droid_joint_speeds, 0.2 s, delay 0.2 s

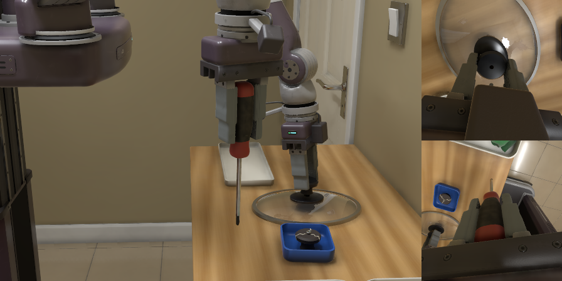R joints 40 16 32 100 0 33 -156, 336 -417 261, -1 0 -100, -90 -44 0, 30. L joints -33 75 5 67 0 24 1, 500 -96 61, 12 -8 -99, -53 -85 0, 41. Torso joints 933. Base. Camera 266 -1125 476, 4 95 -31, 100 -4 0

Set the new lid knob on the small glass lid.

[0.00, 0.00, 0.00, 0.00, 0.00, 0.00, 0.00, 1.00, 0.00, 0.04, 0.00, -0.03, 0.00, -0.01, 0.00, 0.67, 0.000, 0.000, 0.000, 0.00]
